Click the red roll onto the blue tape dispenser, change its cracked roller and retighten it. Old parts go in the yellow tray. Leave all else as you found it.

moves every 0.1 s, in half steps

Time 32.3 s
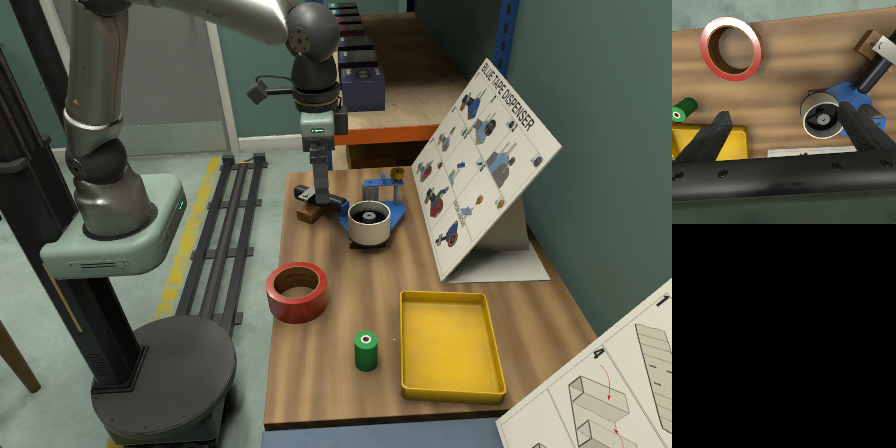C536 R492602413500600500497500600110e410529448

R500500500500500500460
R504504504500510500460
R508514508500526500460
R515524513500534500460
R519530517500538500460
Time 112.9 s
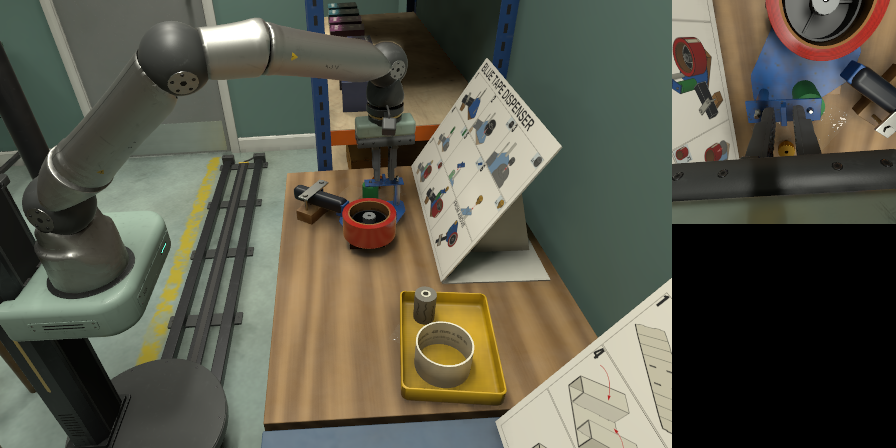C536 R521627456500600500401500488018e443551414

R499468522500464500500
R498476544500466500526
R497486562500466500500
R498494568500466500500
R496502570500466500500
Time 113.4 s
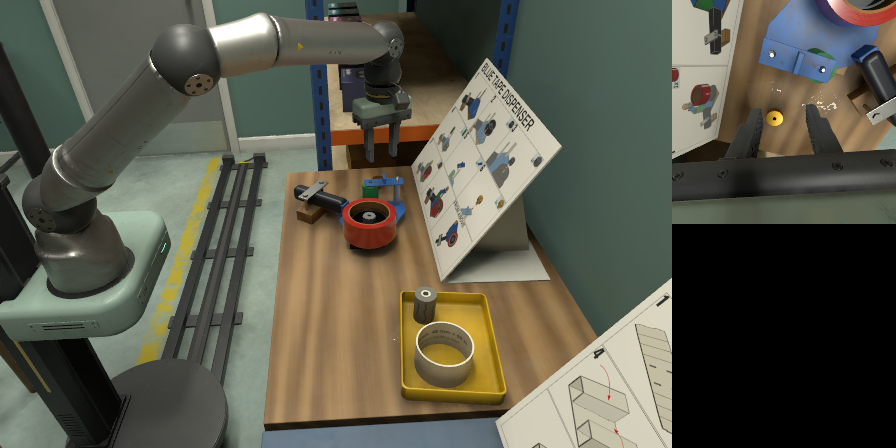C536 R521622471500600500410500456044e446553419

R496510570500466500500
R499526558500466500500
R498546544500466500500
R499556522500466498500
R500558508500468500500
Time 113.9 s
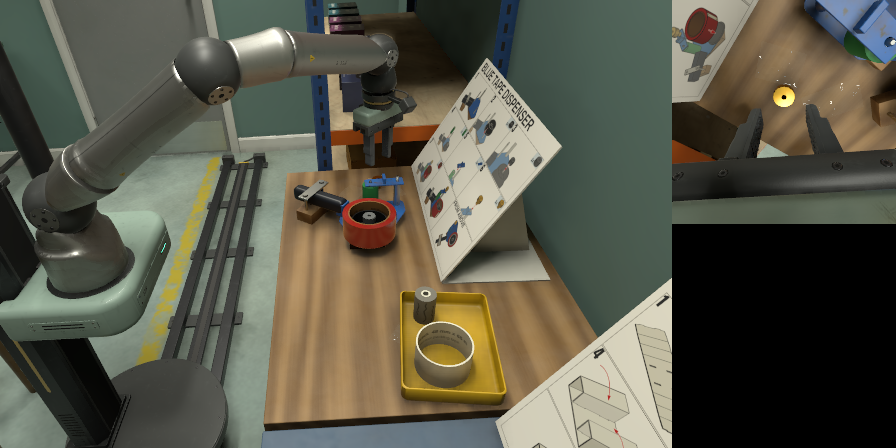C536 R520634483500600500431500427044e451561426

R500546500500468500500
R500532500502468500500
R500514498502480500500
R500508500500494500500
hold
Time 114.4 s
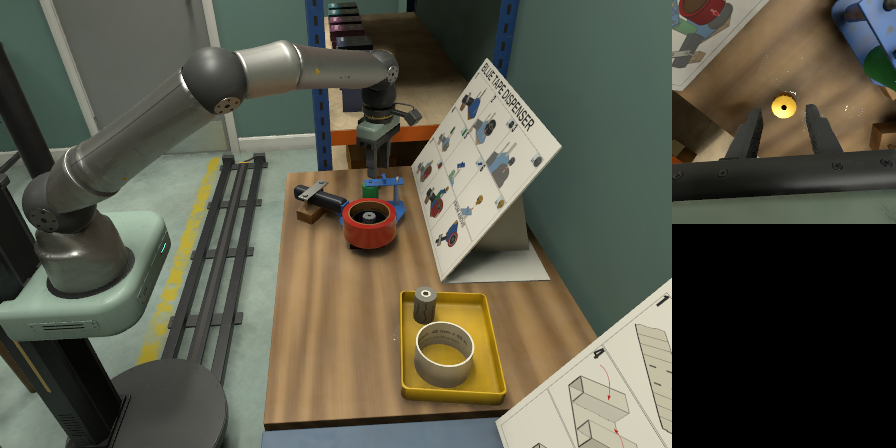C536 R520639483500600500443500418044e453562425

hold
hold
hold
R502512498
R502526498
R500532500
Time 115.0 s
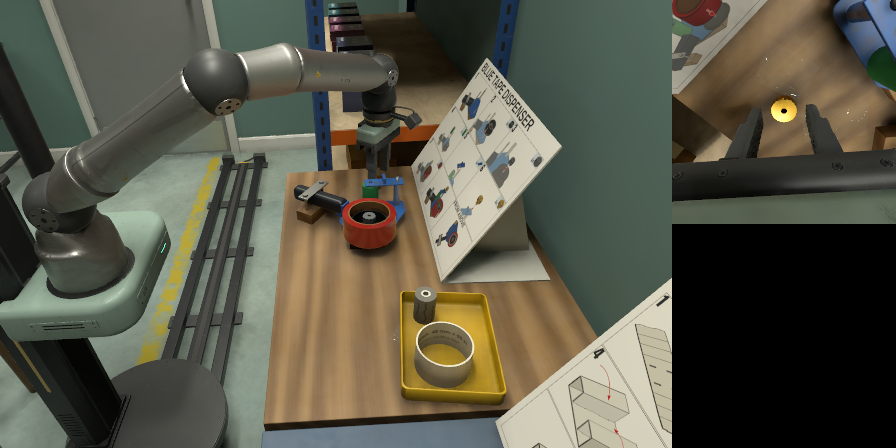C536 R520642482500600500443500418044e453563425

R500526500
R500516500
hold
hold
R500500500500500500460
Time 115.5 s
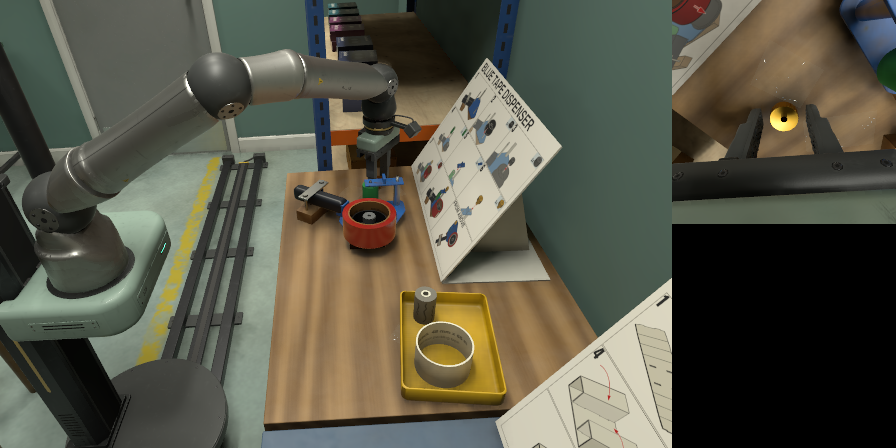C536 R520646482500600500443500418044e454565425

R500500500500500500460
R500500500500500500471
hold
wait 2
R500486500500486500500e500502492
R500470500500474500500
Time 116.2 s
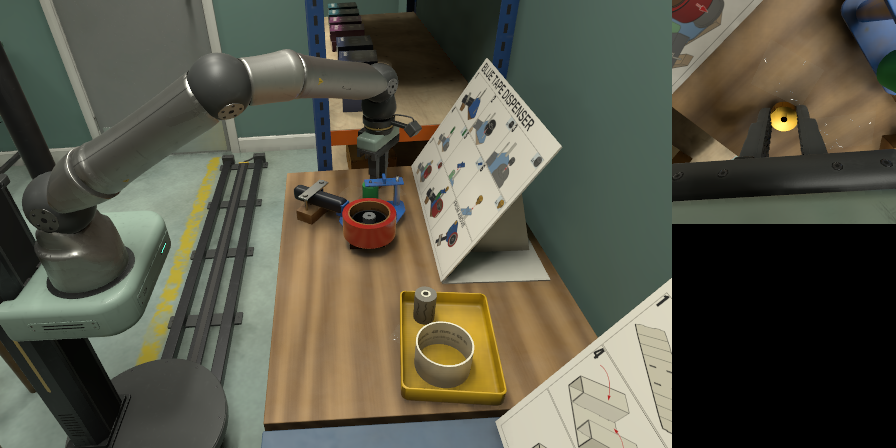C536 R520645482500600500447500415025e454565424

R500456500500470500500
R500446502500470500500
R500442500500470500500
R500442500500470500500
R500442498500470500500
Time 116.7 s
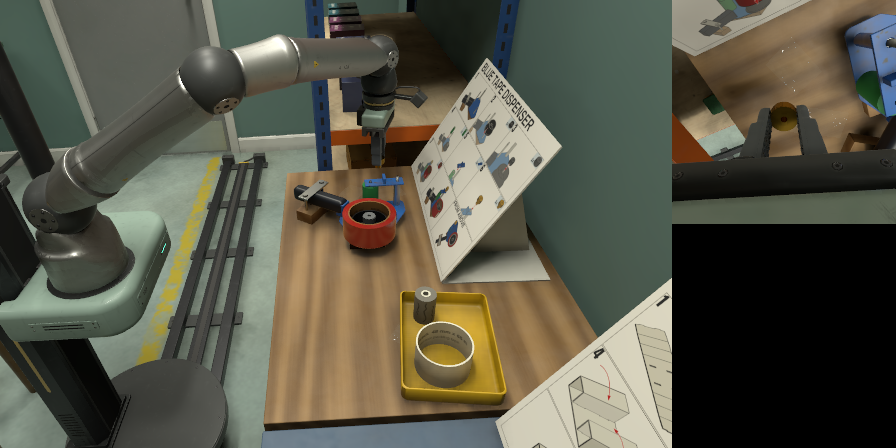C536 R520630482500600500473500404025e452562424

R500444496500468500500
R507450476500466500500
R516462453500464500500
R521478435500464500500
R522492425500464500500
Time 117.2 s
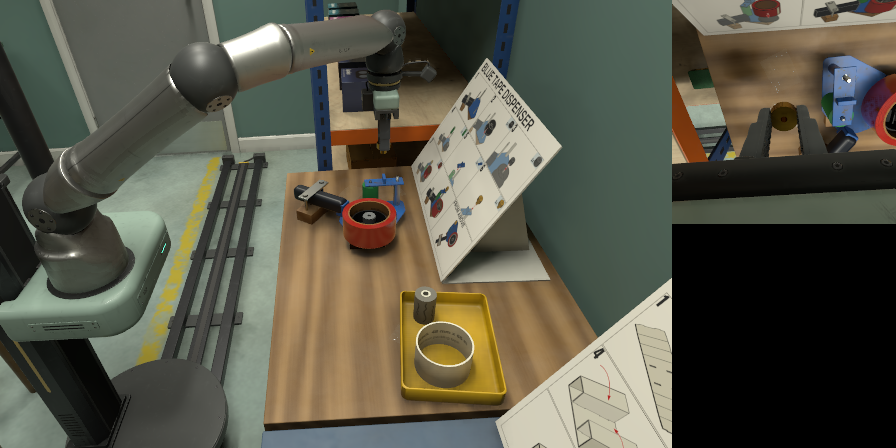C536 R523619473500600500506500400025e450559419

R524500423500464500500e503510452
R524506427500464500500
R517514447500464500500
R510518467500466500500
R505512486498480500500
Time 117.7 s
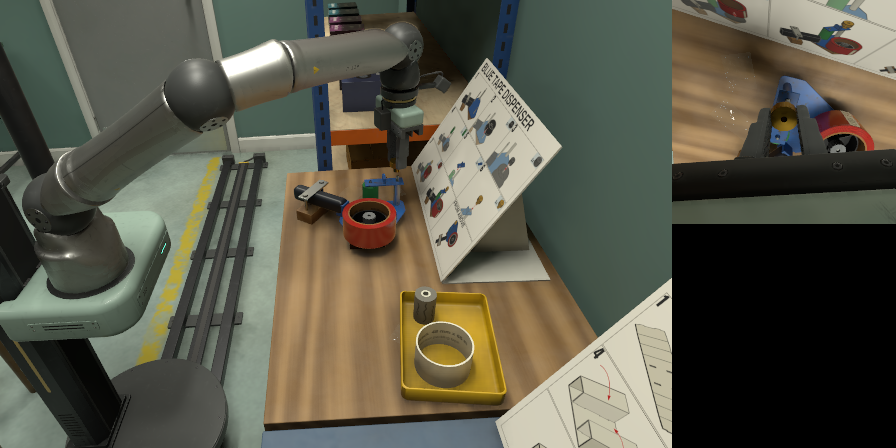C536 R528621457500600501539500408025e451562408

hold
hold
R500500500500500500500
R500502500
R498508500
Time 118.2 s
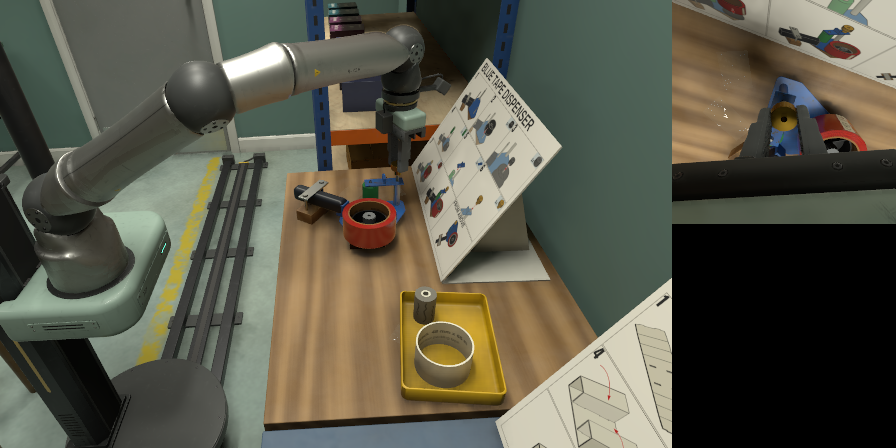C536 R528622456500600500542500409025e451563408

R500514500
R500516500
R500514500
R500508500
hold
hold
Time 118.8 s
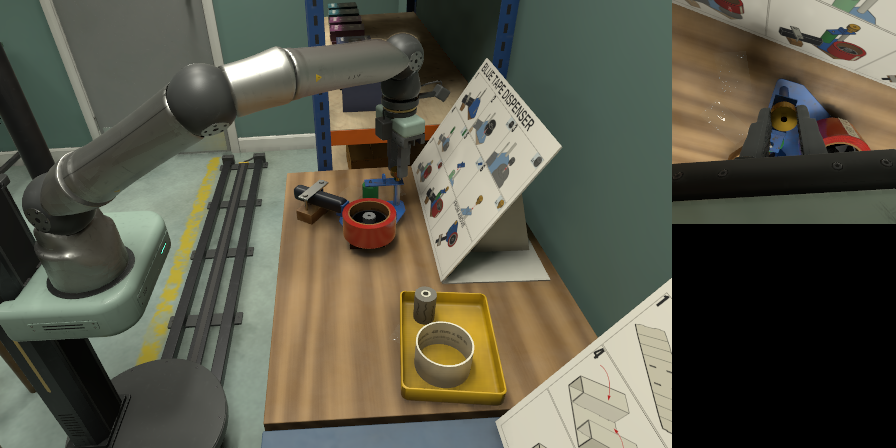C536 R528625456500600500542500409025e452563408

R500502500500546500500
R500502500500592500500
R500502500500608500500
R500502500500608500500e493488512
R500502500500608500500
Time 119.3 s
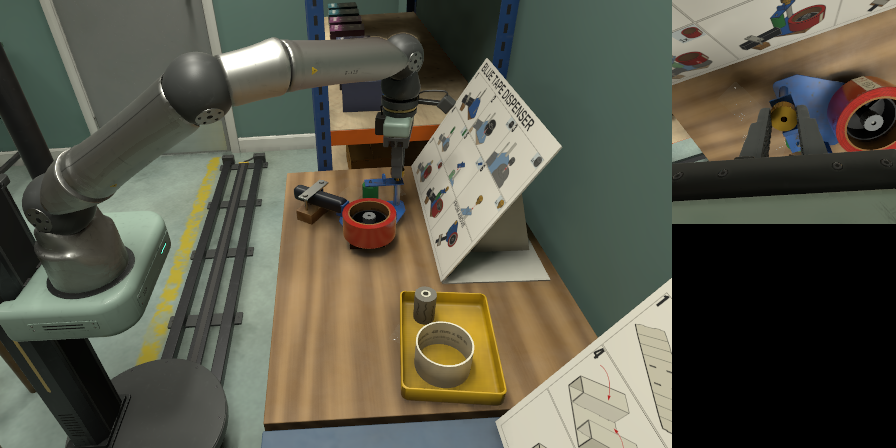C536 R528625456500600500468500405025e450560411

R500502500500610500500
R500502500500610500500
R500502500500610500500
R500502500500610500500
R500502500500608500500e495490516
